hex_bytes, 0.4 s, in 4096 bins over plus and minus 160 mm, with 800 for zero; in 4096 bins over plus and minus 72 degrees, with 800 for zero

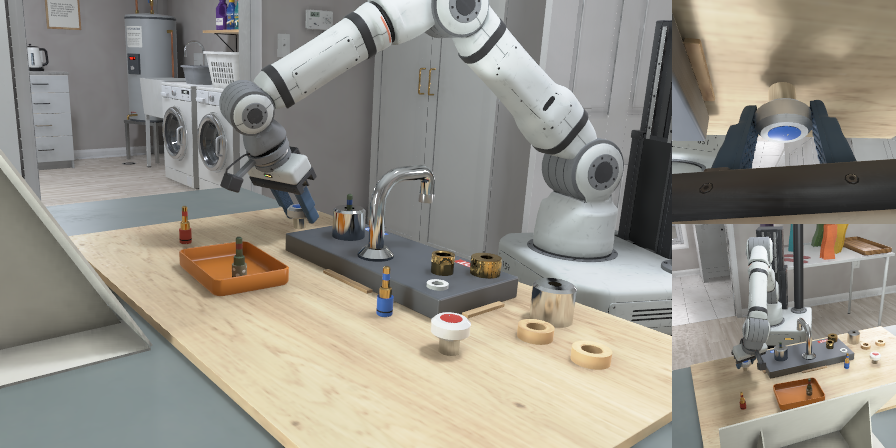R -54 266 1079, 36 83 42, -77 1 64, 41. Camera 1117, 1 26 97, 100 -3 0

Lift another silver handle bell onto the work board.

84980386B800800800B88
